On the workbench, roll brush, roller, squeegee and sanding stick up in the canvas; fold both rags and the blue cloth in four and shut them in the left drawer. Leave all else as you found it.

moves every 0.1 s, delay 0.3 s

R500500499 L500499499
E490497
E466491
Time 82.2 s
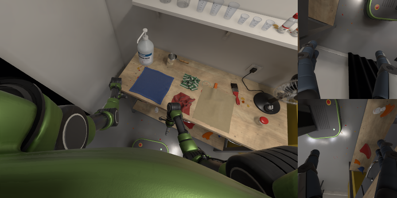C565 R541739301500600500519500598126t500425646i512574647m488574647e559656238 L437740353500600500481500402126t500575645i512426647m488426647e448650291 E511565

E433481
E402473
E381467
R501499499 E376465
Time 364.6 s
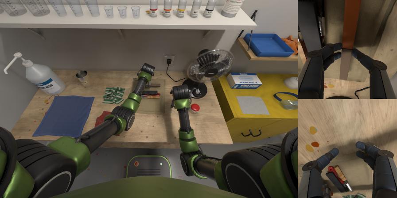C558 R547676351500600500473500404038t500472645i512527647m488527647e555657257 L501686402500600500502500600019t500517645i512481647m488481647e470634303 E500558

L499494483
L499496483
L498498483
L498499483
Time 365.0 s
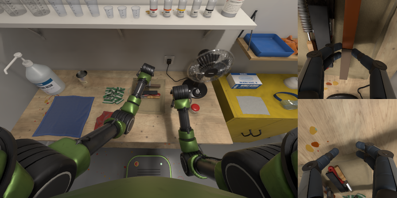C558 R547676351500600500473500404038t500472645i512527647m488527647e555657257 L500683398500600500502500600019t500517645i512481647m488481647e469637300 E500558

L498500482
L498500482
L498501483
L499502485
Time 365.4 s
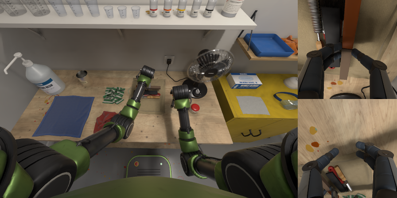C558 R547676351500600500473500404038t500472645i512527647m488527647e555657257 L500682392500600500502500600019t500517645i512481647m488481647e468640295 E500558

L499503487
L500503491
L500503494
hold
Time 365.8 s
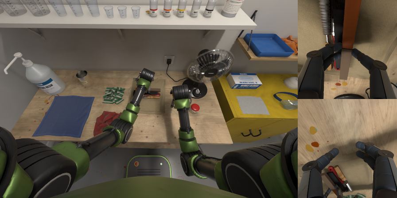C558 R547676351500600500473500404038t500472645i512527647m488527647e555657257 L500683386500600500502500600019t500517645i512481647m488481647e467644291 E500558

L499501498
hold
hold
hold
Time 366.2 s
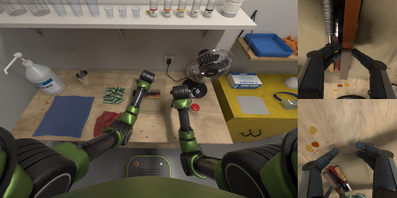C558 R547676351500600500473500404038t500472645i512527647m488527647e555657257 L500684385499600500502500600019t500517645i512481647m488481647e466645289 E500558

L500500498500499500500
L500501498500498499500
L500502498500497499500
L500502499
hold
L500501499500499500500
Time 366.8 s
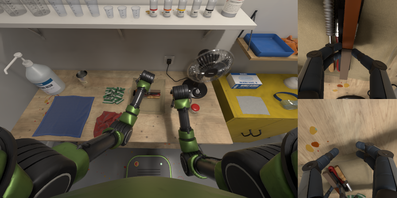C558 R547676351500600500473500404038t500472645i512527647m488527647e555657257 L500685384500600500501500600019t500517645i512481647m488481647e466645288 E500558

hold
hold
hold
Lt500494498i500506498m500506498
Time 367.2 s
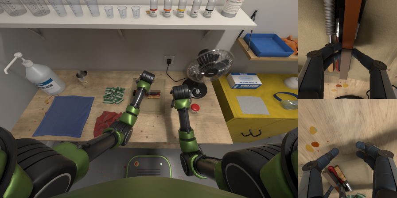C558 R547676351500600500473500404038t500472645i512527647m488527647e555657257 L500685385500600500498500600019t500517645i512481647m488481647e466645289 E500558

Lt500499500i500501500m500501500
L499500498t500501500i500498500m500498500
Lt500502500i500497500m500497500
Lt500503499i500495500m500496500
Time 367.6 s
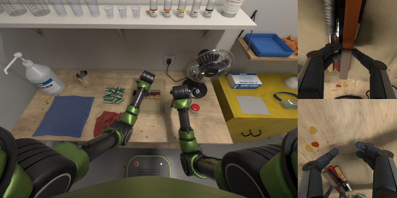C558 R547676351500600500473500404038t500472645i512527647m488527647e555657257 L500685385500600500498500600020t500518646i512481647m488481647e466645289 E500558

Lt500509500i500491500m500492500
Lt500514500i500486500m500487500
Li500486500m500491500
Li500493500
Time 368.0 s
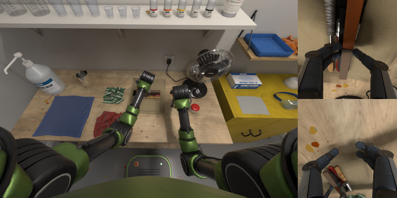C558 R547676351500600500473500404038t500472645i512527647m488527647e555657257 L500685384500600500498500600026t500521645i512478647m488477647e466645288 E500558

Li500499500
hold
L499500499
hold
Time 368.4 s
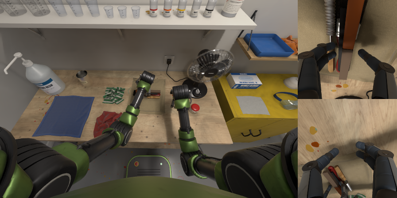C558 R547676351500600500473500404038t500472645i512527647m488527647e555657257 L500686384500600500498500600050t500534646i512465647m488467647e466645288 E500558

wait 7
L501500498499501500500t500498500i500501500m500502500
L502500498t500494499i500505499m500505499
L504500498499501500500t500498500i500501500m500502500
L506500498499501500500t500494499i500505499m500505499
L506501498499502500500t500499500i500502500m500501500
